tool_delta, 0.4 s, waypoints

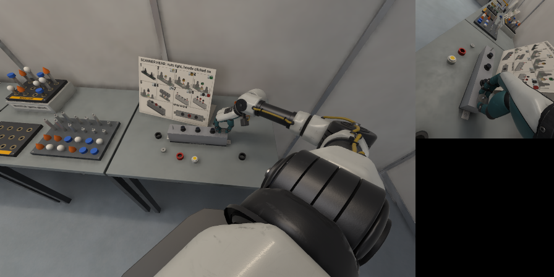R 72 625 522, 1 100 0, -97 1 26, 17, tips 15 30 124, 24 62 126, 6 62 125, -10 43 56, -22 42 51. Base. Head -41 53. Camera 1539, 0 80 60, 100 0 0

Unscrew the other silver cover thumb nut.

R500500501500500419484t500514496i498491497m500493497r500499500l501500500 B500500500
